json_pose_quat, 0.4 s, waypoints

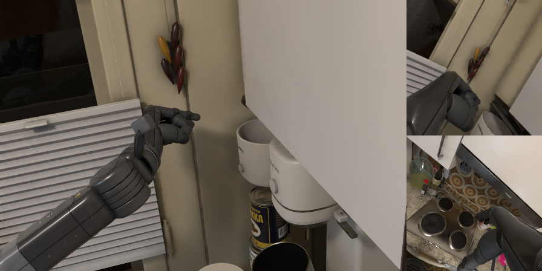R 301 12 1489, 0 0 -100, 100 0 0, 96, tips 15 -12 123, 21 106 124, 4 106 125, -13 107 122, -28 104 102. L 447 775 1403, 91 37 -19, 28 -88 -37, 0, tips 22 -44 80, 18 -46 124, 6 -43 74, -10 -40 66, -22 -38 60. Camera 298 -24 1759, 18 88 -44, 96 -25 -10
{"right": {"position": [0.301, 0.012, 1.489], "rotation": [0.001, 0.707, 0.707, 0.000], "gripper": 0.096, "thumb": [0.015, -0.012, 0.123], "index": [0.021, 0.106, 0.124], "middle": [0.004, 0.106, 0.125], "ring": [-0.013, 0.107, 0.122], "little": [-0.028, 0.104, 0.102]}, "left": {"position": [0.447, 0.775, 1.403], "rotation": [0.240, -0.771, 0.001, -0.590], "gripper": 0.000, "thumb": [0.022, -0.044, 0.080], "index": [0.018, -0.046, 0.124], "middle": [0.006, -0.043, 0.074], "ring": [-0.010, -0.040, 0.066], "little": [-0.022, -0.038, 0.060]}}

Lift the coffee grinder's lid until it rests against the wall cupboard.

{"right": {"position": [0.301, 0.013, 1.489]}, "left": {"position": [0.445, 0.776, 1.403], "rotation": [0.240, -0.772, 0.005, -0.589], "thumb": [0.022, -0.044, 0.081], "index": [0.017, -0.047, 0.125], "middle": [0.006, -0.043, 0.075], "little": [-0.023, -0.039, 0.061]}}
